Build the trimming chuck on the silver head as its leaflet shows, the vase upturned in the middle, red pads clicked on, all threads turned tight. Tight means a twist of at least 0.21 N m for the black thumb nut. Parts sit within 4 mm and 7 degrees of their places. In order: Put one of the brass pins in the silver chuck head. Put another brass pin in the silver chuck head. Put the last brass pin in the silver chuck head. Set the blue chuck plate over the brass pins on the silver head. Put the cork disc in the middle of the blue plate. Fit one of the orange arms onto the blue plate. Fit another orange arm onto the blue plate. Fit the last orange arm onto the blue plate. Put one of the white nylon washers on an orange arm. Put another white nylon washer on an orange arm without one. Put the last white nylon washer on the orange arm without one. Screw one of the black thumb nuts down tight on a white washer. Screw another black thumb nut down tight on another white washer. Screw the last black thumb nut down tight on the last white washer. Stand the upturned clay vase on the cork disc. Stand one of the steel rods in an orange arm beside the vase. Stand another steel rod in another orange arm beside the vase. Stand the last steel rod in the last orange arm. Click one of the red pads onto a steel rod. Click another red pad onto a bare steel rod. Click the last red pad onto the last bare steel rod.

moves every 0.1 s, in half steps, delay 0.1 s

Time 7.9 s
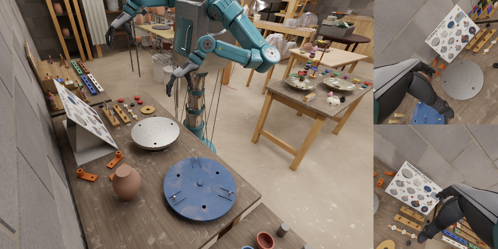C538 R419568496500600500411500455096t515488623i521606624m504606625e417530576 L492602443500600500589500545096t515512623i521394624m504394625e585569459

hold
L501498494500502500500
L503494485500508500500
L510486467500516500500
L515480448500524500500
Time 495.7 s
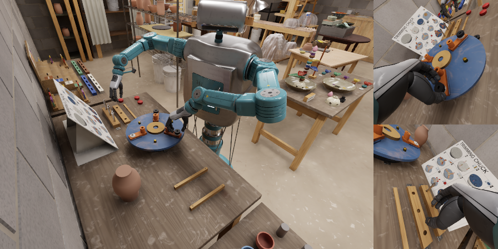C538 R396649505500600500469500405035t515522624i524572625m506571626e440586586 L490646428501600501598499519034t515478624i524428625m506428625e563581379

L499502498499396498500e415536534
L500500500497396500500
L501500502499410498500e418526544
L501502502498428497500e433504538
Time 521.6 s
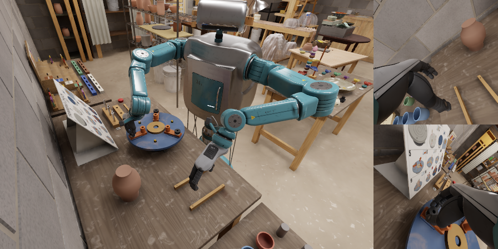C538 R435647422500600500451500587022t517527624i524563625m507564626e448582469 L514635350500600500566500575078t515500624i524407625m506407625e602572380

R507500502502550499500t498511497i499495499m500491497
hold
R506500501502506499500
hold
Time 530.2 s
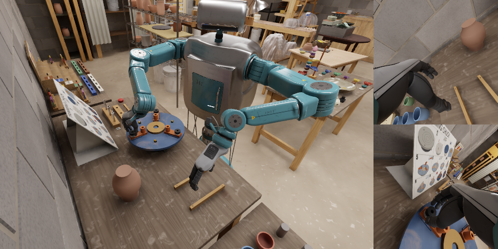C538 R436646423499600500414499551034t515522625i524571626m507571626e440579476 L514635350500600500566500575078t515500624i524407625m506407625e602572380

R500500500502390499500
R501500502502390499500e449464565
R501500502502390499500
R501500502500392497500
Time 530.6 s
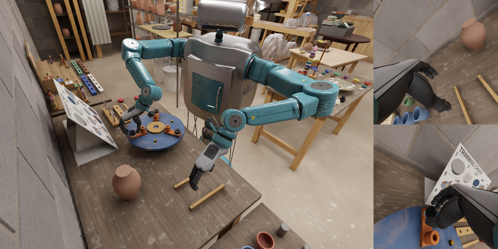C538 R436646423498600501404499473035t515522625i524572626m507572626e429572490 L514635350500600500566500575078t515500624i524407625m506407625e602572380

R500500500500392497500e456486583
R500500500500390500500
R500500500500390500500i500499500e473486572
R500500500500406497500
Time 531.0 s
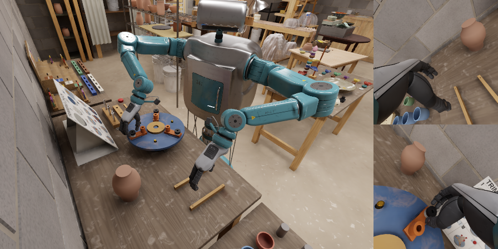C538 R436646423498600501453500412035t515522625i524572626m507572626e421569506 L514634350500600500566500575078t515500624i524407625m506407625e602572380

R497500500500424497500e495476527
R497500500502436499500
R498498497500440500500
R498498497500444500500e495516507
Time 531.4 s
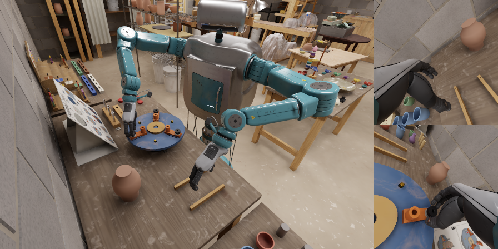C538 R436646423499600501502501400035t515522625i524571626m507572626e421565510 L514635350500600500566500575078t515500624i524407625m506407625e602572380

R498500497500446500500e487552516
R500502500500446500500e487570516
R500500500500442500500e492578506
R498500501500428500500e501584489
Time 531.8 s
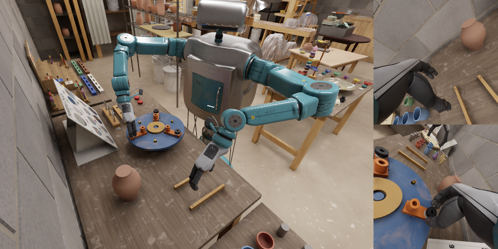C538 R436646423499600500541501409035t515522625i524571626m507572626e419577512 L514634350500600500566500575078t515500624i524407625m506407625e602572380

R498502501502414499500
R500500500500416500500
R502498499500428500500
R502500499500452500500
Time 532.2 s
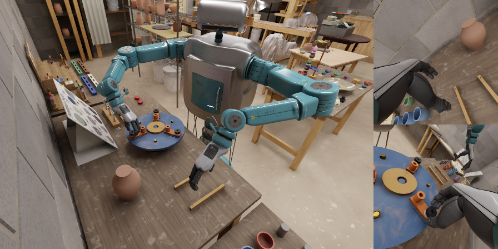C538 R436646423499600500584501445035t515522625i524571626m507572626e422588503 L514635350500600500566500575078t515500624i524407625m506407625e602572380

hold
R500500500
hold
Rt500503500i500498500m500498500
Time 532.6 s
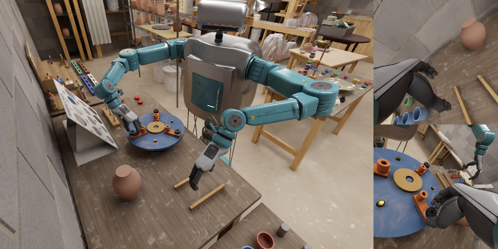C538 R436646423500600500588500453035t515522625i524571626m507572626e423588500 L514635350500600500566500575078t515500624i524407625m506407625e602572380

R500504500t500507500i500494500m500494500
R499510498500504500500
R499510498500514500500t500503500i500494500m500494500
R500506500500526500500t500500499i500494500m500494500
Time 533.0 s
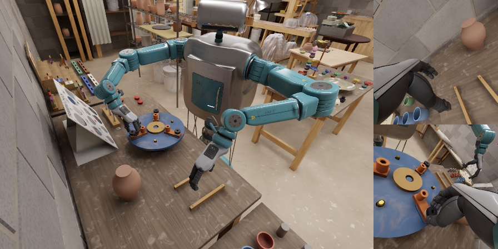C538 R436647423499600500586501449025t515526625i524565626m507566626e423589501 L514635350500600500566500575078t515500624i524407625m506407625e602572380

R500502500500548500500t500503499i499498499m500499499
R498502501501574502500t501510498i499498499m500498499e478474556
R498502501500582500500t502515497i499496499m500496498e480456552
R498502501497576500500t502516496i499494498m499494497
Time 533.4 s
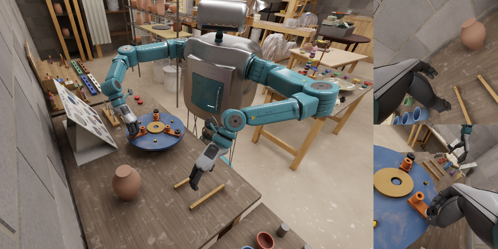C538 R436647423499600501555502416023t514527624i524565626m507565626e419584510 L514635350500600500566500575078t515500624i524407625m506407625e602572380

R500502500499570498500i499493498
R501502502500568500500i499492498m499493498
R501502502500566500500e499490508
R503502500499566498500m500493498e497522510
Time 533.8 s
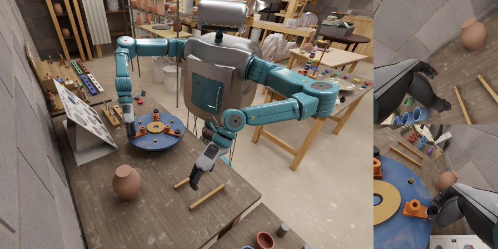C538 R436648423499600501509501400022t514528624i525564626m506565626e418577514 L514635350500600500566500575078t515500624i524407625m506407625e602572380

R500502500499572498500
R500502500500586500500
R500500500500600500500
R500500500500608500500
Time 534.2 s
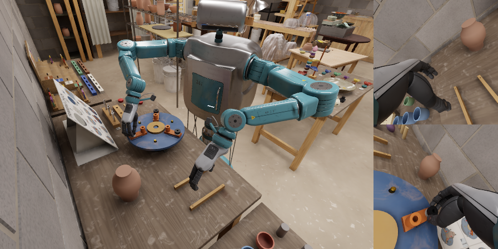C538 R436647423500600500451500413022t514528624i525564626m506565626e419582510 L514635350500600500566500575078t515500624i524407625m506407625e602572380

R500502500500612500500t504513497e533516418
R500500500501614502500
R500500500501614502500
R500502500501612502500e554518414
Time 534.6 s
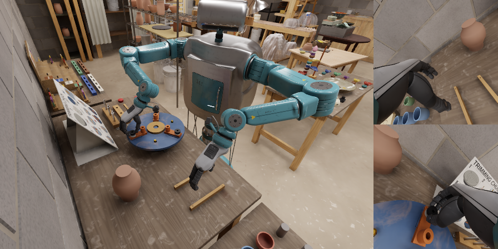C538 R436647423500600500403500476022t515527624i525564626m506565625e427586493 L514635350500600500566500575078t515500624i524407625m506407625e602572380

R503502500501612502500e560490415
R503500500503612500500e562478421
R501500502502612499500e562488431
R501500502502612499500e564494439
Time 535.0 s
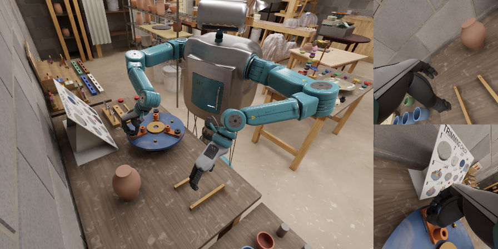C538 R436648423499600500415500553022t515527625i525564626m506564625e439584477 L514635350500600500566500575078t515500624i524407625m506407625e602572380

R503500500500610500500e566502445
R502500499500592500500
R502500499500568500500
R503500500500538500500
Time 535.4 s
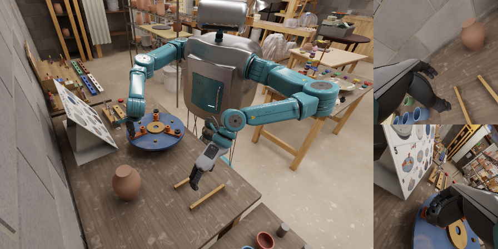C538 R436648423499600500466500594022t515527625i525564626m506565625e451586468 L514635350500600500566500575078t515500624i524407625m506407625e602572380

hold
hold
hold
hold
R500500500502498499500t501507499i499496499m500497499
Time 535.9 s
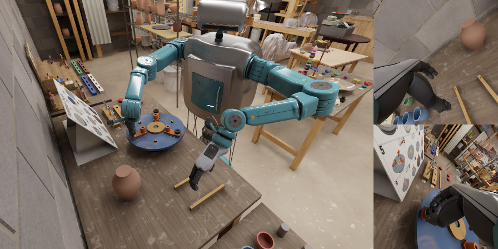C538 R436648423499600500472500596022t516527625i525564626m506564625e452587468 L514635350500600500566500575078t515500624i524407625m506407625e602572380

R500498500502494499500t499500500i500499500m500499500
R500494500500482500500t500499500i500501500m500501500
R500490500500466500500t500499500i500502500m500502500e474474515
R498492501500440500500t500498500i500502500m500502500e462462522
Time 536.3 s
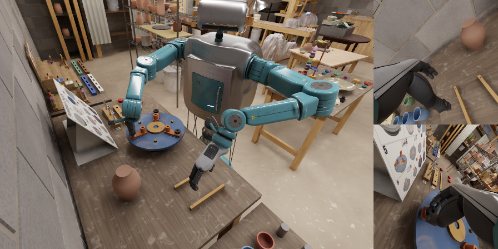C538 R436647423499600500463500593025t516526625i525566626m506566626e449585469 L514635350500600500566500575078t515500624i524407625m506407625e602572380

R498496501500418500500t500497500i500502500m500503500e453460534
R498500501500402500500t500495499i500506499m500506499
R500500500502394499500t500497499i499505499m500505499e450462547
R501500502502392499500i499503500m500503500
